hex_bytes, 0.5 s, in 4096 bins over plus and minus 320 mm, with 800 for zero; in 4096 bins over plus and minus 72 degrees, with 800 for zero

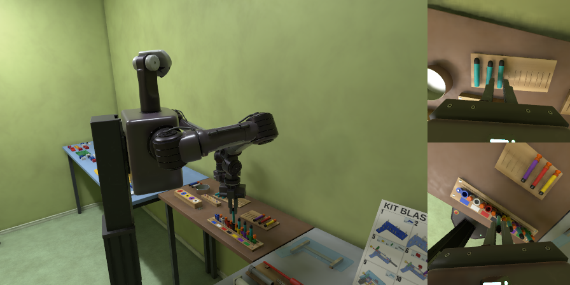R 53 634 1209, 0 100 0, 97 0 -25, 10. L 25 696 1556, 4 100 3, 68 0 -73, 19. Base. Camera 741, -1 26 97, 100 5 0

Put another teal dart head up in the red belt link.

7FF7FF80E7F97FC800E9B80080981B8007F97FDD48800800800
